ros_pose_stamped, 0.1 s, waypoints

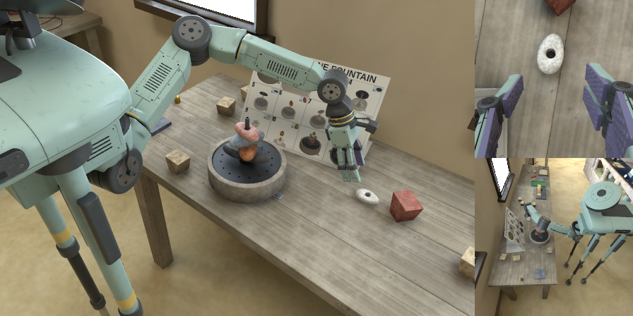R 716 -378 102, 7 -41 -91, -99 -16 0, 66. Base. Camera -47 -611 785, 57 49 -66, 65 -76 0
pose: {position: {x: 0.7158, y: -0.3777, z: 0.1020}, orientation: {x: 0.744, y: -0.633, z: 0.164, w: 0.139}}
gripper: {position: 0.0655}
base: {forward: 0.0000, left: 0.0000, turn_left: 0.000}

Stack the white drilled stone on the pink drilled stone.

pose: {position: {x: 0.7297, y: -0.4035, z: 0.0718}, orientation: {x: 0.707, y: -0.674, z: 0.156, w: 0.148}}
base: {forward: 0.0001, left: -0.0005, turn_left: 0.000}
